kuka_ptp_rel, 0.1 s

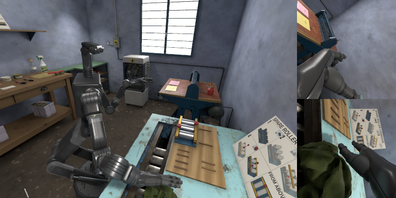R joints 9 38 76 92 47 -91 -80, 257 -743 65, 22 -50 -84, 97 19 14, 48, tips 69 87 86, 34 144 96, 6 156 98, -23 148 94, -49 123 83. L joints 20 -1 0 132 14 -57 87, 521 143 260, 65 -75 10, -76 -65 4, 96, tips 15 12 123, 21 -106 124, 4 -106 125, -13 -107 122, -28 -104 102. Torso joints 262. Base. Camera 100 -1043 651, 30 86 -42, 95 -32 3

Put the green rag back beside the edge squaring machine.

R: PTP_REL {A1 -0.09, A2 0.52, A3 0.23, A4 1.78, A5 0.30, A6 -1.66, A7 1.55}
R: GRIP(48.4)
